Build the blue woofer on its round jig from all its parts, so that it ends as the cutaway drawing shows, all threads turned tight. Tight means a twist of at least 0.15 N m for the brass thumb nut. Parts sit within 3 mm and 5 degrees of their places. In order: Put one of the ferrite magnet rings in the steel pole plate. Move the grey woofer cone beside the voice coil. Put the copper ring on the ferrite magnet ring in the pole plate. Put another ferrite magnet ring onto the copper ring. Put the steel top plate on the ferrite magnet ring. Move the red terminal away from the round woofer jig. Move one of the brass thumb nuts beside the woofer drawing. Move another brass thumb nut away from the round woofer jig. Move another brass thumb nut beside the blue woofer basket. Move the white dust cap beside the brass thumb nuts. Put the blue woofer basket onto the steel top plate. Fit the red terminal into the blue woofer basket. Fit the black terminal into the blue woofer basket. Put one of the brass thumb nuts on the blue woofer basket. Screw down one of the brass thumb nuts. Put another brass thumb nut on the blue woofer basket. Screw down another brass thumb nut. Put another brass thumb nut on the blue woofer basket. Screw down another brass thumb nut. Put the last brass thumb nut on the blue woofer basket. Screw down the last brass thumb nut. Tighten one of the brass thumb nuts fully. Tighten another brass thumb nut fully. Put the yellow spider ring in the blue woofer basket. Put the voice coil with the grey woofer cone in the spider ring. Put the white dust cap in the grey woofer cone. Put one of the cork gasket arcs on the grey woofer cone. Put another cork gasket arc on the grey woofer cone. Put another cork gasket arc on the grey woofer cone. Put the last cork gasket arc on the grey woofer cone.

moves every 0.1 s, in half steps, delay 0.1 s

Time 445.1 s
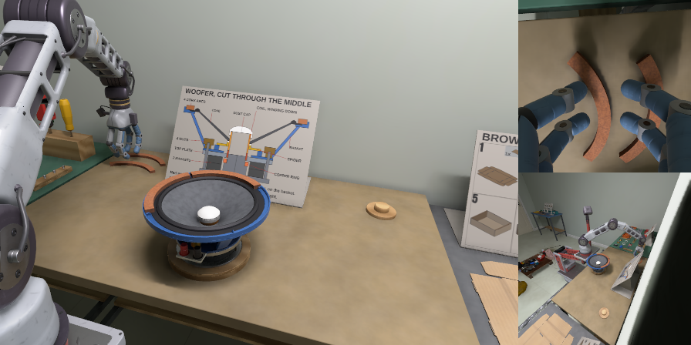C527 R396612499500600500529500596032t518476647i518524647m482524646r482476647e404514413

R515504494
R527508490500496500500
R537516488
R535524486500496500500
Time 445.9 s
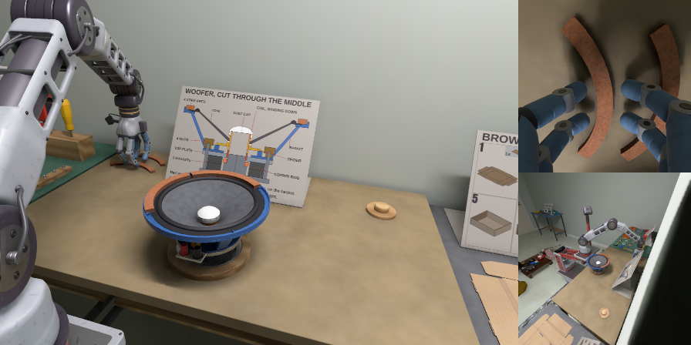C527 R403618497500600500525500597032t518476647i518524647m482524646r482476647e408513412

R500500500
hold
Rt500502500i500498500m500499500r500502500
Rt500505500i500494500m500495500r500505500
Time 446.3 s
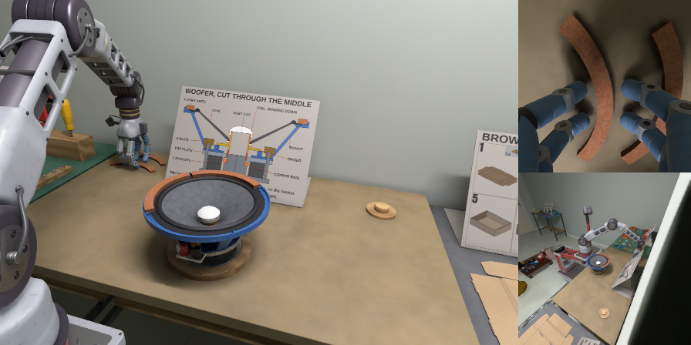C527 R404618497500600500525500597032t518476647i518524647m482524646r482476647e408513412

Rt500505500r500505500
Rt500505500i500494500m500495500r500506500
Rt500505500i500494500m500495500r500506500
Rt500505500i500494500m500495500r500506500
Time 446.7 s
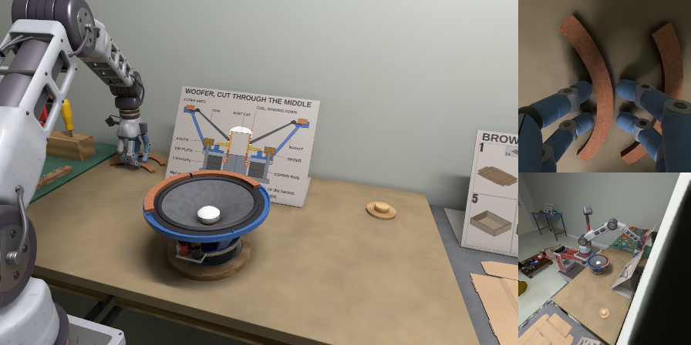C527 R404618497500600500525500597021t518481647i518518647m482519646r482481647e408513412

Rt500505500i500494500m500495500r500506500
Rt500505500i500494500m500495500r500506500
Rt500500499i500499499m500495500r500501499
Rt500503498i500494497m500496498r500505497
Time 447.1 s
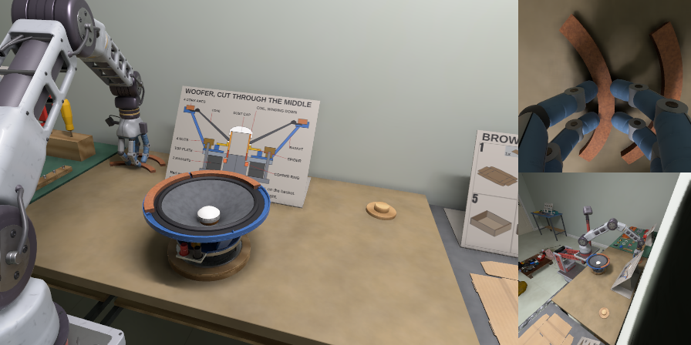C527 R404618497500600500525500597011t518486647i518513648m482514647r482487648e408513412

Rt500507497i500489495m500492496r500510495
Ri500490497
Ri500492497r500508497
Ri500493497m500494498r500508498
Rt500504498i500492496m500493497r500509497
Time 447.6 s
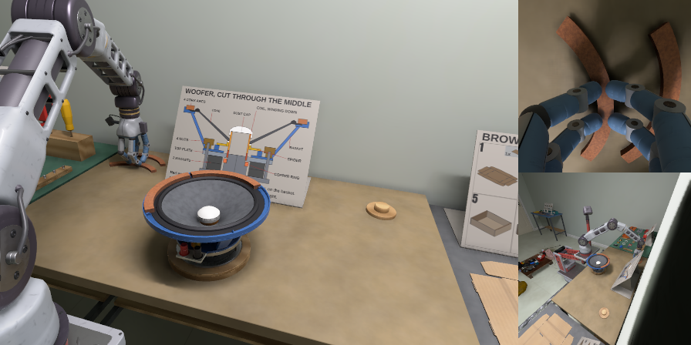C527 R404618497500600500526500597003t518490645i518509646m482511645r482490645e408513412

R500502500t500505498i500490496m500491497r500510496
R500494500t500506497i500489495m500490496r500511495
R500482500
R500472500
R500472500
R500482500
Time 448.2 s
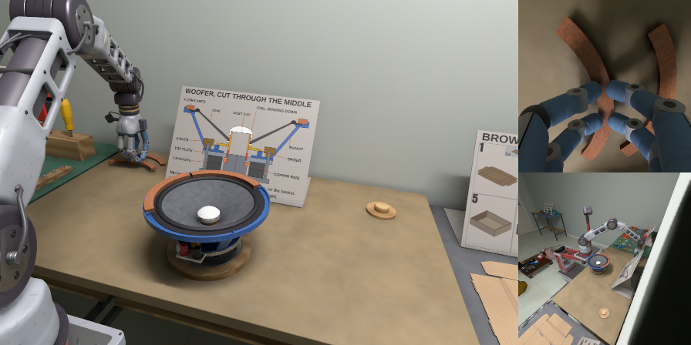C527 R404615497500600500525500597003t518490645i518509646m482511645r482490645e408511411

R500492500
hold
hold
R509492492500504500500
R520482480500510500500
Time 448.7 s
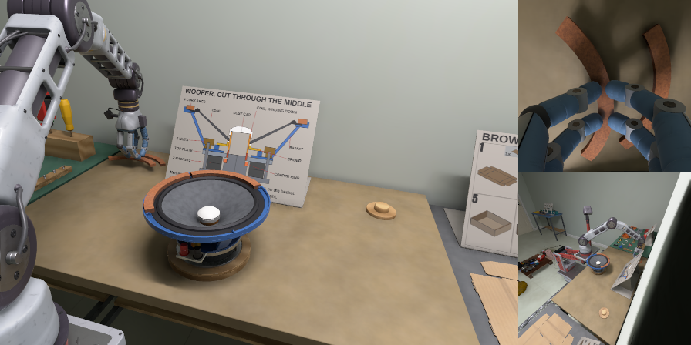C527 R404612497500600500525500597003t518490645i518509646m482511645r482490645e408510411

R536466462500516500500
R551454446500522500500
R564442431500530500500
R572440424498534499500
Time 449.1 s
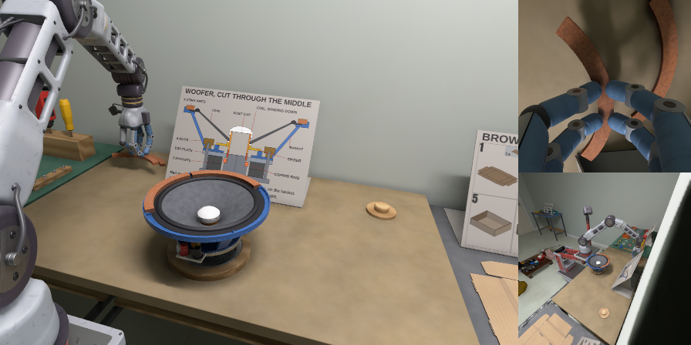C527 R410606489500600501536499593003t518490645i518509646m482511645r482490645e412502404

R577442420498534499500
R578446419499534502500
R581452415499536502500
R581456415498536499500
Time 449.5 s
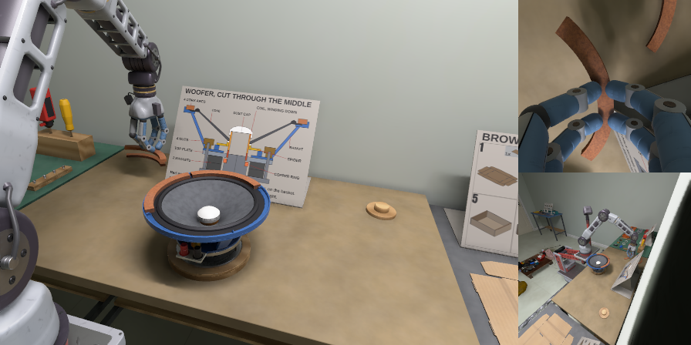C527 R426594473500600501557500582003t518490645i518509646m482511645r482490645e419488389

R581458415498536499500
R581458415498536499500
R582458414498536499500
R582462414498536499500
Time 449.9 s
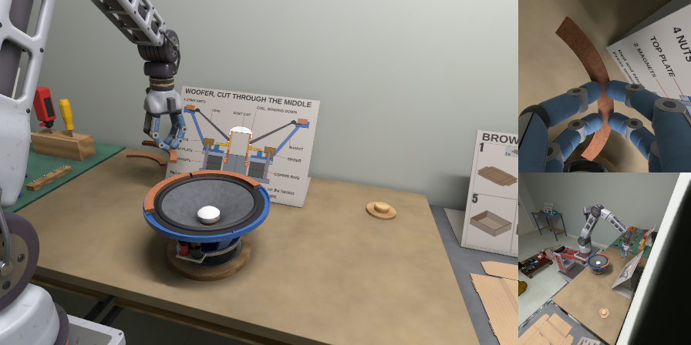C527 R443585456500600501577500564003t518490645i518509646m482511645r482490645e425478374

R583470412497538500500
R583480412497538500500
R584490411500538500500
R585498409500538500500
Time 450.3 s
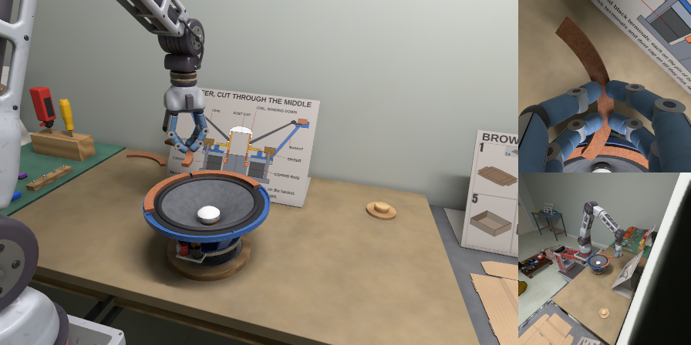C527 R461579437499600500591501541003t518490645i518509646m482511645r482490645e429472360

R585500409498538499500
R586500412498538499500
R582500414498538499500
R577500420498534499500
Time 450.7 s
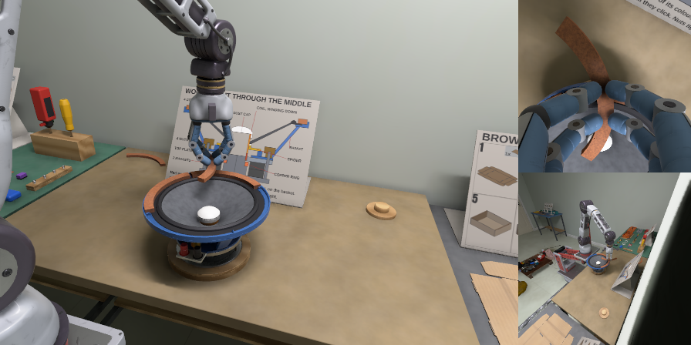C527 R479578419499600501599501515003t518490645i518509646m482511645r482490645e432470351

R559500437498526499500
R545500454498520499500
R534500465498516499500
R532500467498514499500
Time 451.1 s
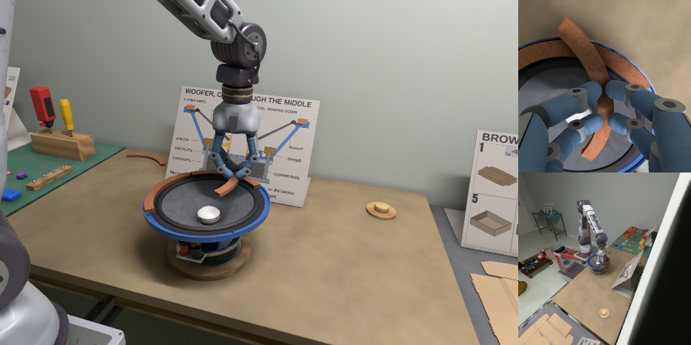C527 R492578405499600501600501494003t518490645i518509646m482511645r482490645e435469346

R546500452498520499500
R561500435500528500500
R566500432500528500500
R557504440498524499500
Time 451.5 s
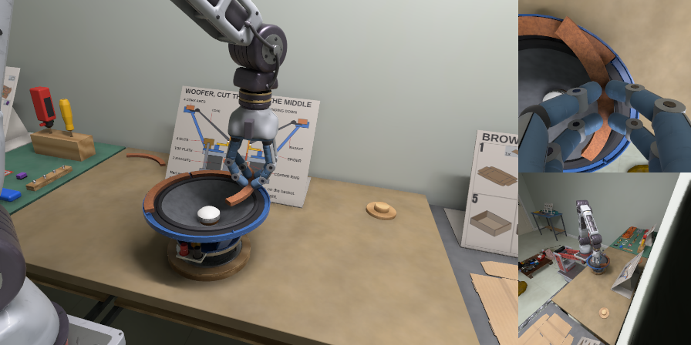C527 R502578395499600501598501479003t518490645i518509646m482511645r482490645e438469343

R536512462498516499500
R517520480498510499500
R506516495
R501506498
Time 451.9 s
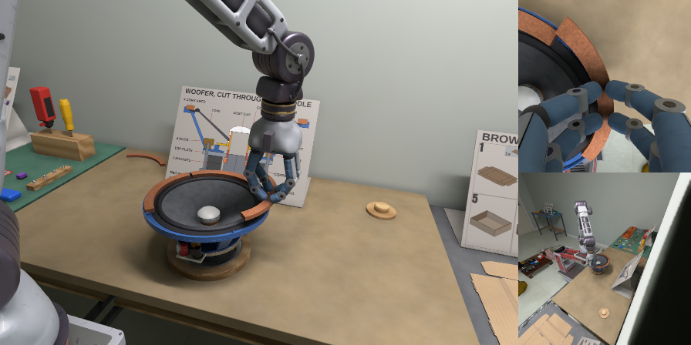C527 R510581386500600500594500467003t518490645i518509646m482511645r482490645e442470342

hold
hold
R492500497
R486502492501502498500
